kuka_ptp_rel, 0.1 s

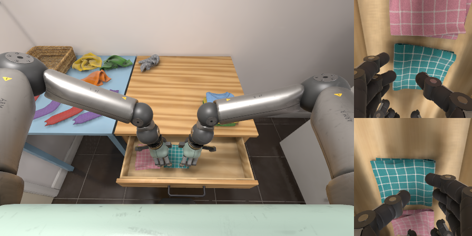R joints 81 27 -110 119 -62 -22 -2, 381 -45 787, 6 17 -98, -100 2 -5, 29, tips 0 -13 145, 23 25 147, 0 34 147, -23 45 154. L joints 91 25 -122 120 -51 -18 -1, 380 56 788, 5 -17 -98, 100 1 5, 25, tips 0 13 145, 23 -41 153, 0 -30 147, -23 -41 153. Torso joints 727. Base. Head 0 54. Camera 128 0 1443, 58 0 -82, 0 -100 0

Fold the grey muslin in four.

R: PTP_REL {A1 1.39, A2 0.19, A3 0.19, A4 0.88, A5 -0.48, A6 1.09, A7 0.94}
R: GRIP(29.7)
L: PTP_REL {A1 1.13, A2 0.45, A3 0.63, A4 0.76, A5 -0.77, A6 1.00, A7 0.59}
L: GRIP(28.9)
